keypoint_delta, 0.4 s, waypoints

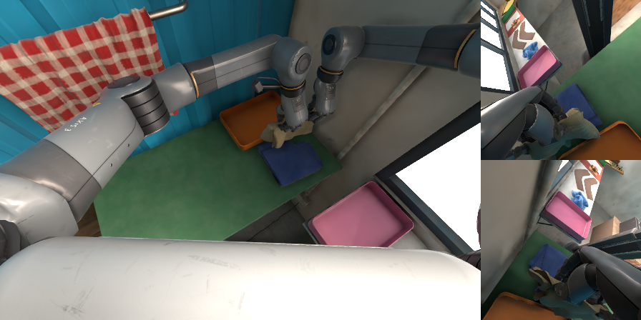R 236 522 464, -25 90 36, 25 42 -87, 0, tips 15 41 122, 24 56 125, 6 58 125, -13 52 122. L 132 518 415, -13 89 43, -53 -43 73, 1, tips 16 -40 122, 24 -57 124, 6 -58 125, -13 -55 122. Base. Head 2 62. Camera 743, 0 88 47, 100 0 0

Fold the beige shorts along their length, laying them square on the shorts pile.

R487481527507507489507505488t505527487i498481492m500489495r500498499 L487481525507508486503502492t504473487i499517493m500510495r500503499 B500500500 E499499
